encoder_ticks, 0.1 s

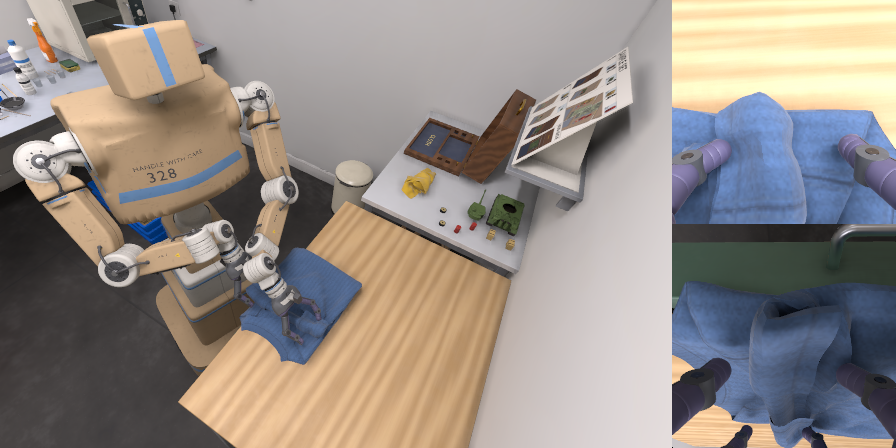R joints 40 -2 -61 90 -63 -81 21, 405 28 841, 55 17 -82, -29 96 0, 70, tips 0 -44 146, 0 43 146. L joints 47 -7 -68 53 23 -69 149, 590 81 841, 71 21 -67, 29 -96 0, 71, tips 0 45 146, 0 -43 146. Torso joints 518. Base. Camera 903 -203 1795, -45 48 -75, 64 76 10
2504,2024,1350,3073,1336,1128,2283,70,0,-44,146,0,43,146,2583,1971,1276,2654,2305,1259,3746,71,0,45,146,0,-43,146,518,0,0,2048

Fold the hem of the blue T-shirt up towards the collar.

2506,2023,1349,3071,1337,1128,2282,70,0,-44,146,0,44,146,2582,1974,1277,2657,2305,1259,3744,70,0,44,146,0,-43,146,518,0,0,2048
